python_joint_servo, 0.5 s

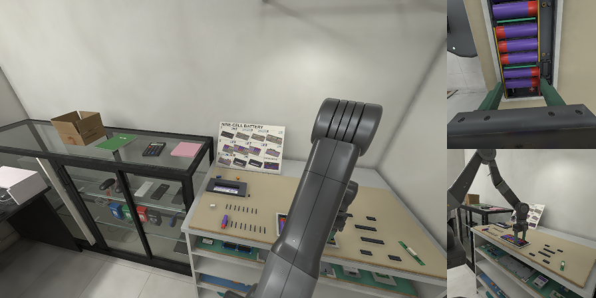R joints 14 43 93 1 44 -115, 504 -176 896, 0 1 -100, 98 17 1, 69. Torso joints 486. Base. Camera -84 34 1552, 80 33 -50, 38 -93 0
arm.servo_j([0.246, 0.752, 1.618, 0.014, 0.769, -2.002])
arm.gripper.move(0.069)
torso.move(0.486)
base.move(0.000, 0.000, 0.000)

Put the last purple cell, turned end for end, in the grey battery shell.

arm.servo_j([0.163, 0.668, 1.679, 0.013, 0.792, -1.919])
arm.gripper.move(0.077)
